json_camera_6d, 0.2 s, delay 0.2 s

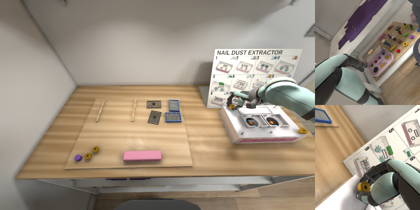R 360 7 570, -1 67 74, -22 -72 65, 17, tips 13 24 104, 21 53 106, 5 54 105. L -331 634 564, 0 66 75, 0 75 -66, 81, tips 13 10 103, 18 -89 104, 3 -89 105. Base. Head 0 38. Camera 1311, 0 -66 -75
{"right": {"position": [0.360, 0.007, 0.570], "rotation": [-0.975, 0.157, -0.156, -0.221, -0.723, 0.655], "gripper": 0.017, "thumb": [0.013, 0.024, 0.104], "index": [0.021, 0.053, 0.106], "middle": [0.005, 0.054, 0.105]}, "left": {"position": [-0.331, 0.634, 0.564], "rotation": [1.000, 0.002, 0.001, -0.001, 0.749, -0.663], "gripper": 0.081, "thumb": [0.013, 0.010, 0.103], "index": [0.018, -0.089, 0.104], "middle": [0.003, -0.089, 0.105]}, "base": [0.000, 0.000, 0.000], "head": [0.000, 0.662]}

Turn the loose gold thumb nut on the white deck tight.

{"right": {"position": [0.360, 0.007, 0.571], "rotation": [-0.822, -0.436, 0.367, 0.570, -0.606, 0.555], "gripper": 0.002, "thumb": [0.014, 0.036, 0.100], "index": [0.019, 0.045, 0.104], "middle": [0.005, 0.047, 0.103]}, "left": {"position": [-0.331, 0.634, 0.564], "rotation": [1.000, 0.003, 0.002, -0.001, 0.749, -0.663], "gripper": 0.081, "thumb": [0.013, 0.010, 0.103], "index": [0.018, -0.089, 0.104], "middle": [0.003, -0.089, 0.105]}, "base": [0.000, 0.000, 0.000], "head": [0.000, 0.662]}
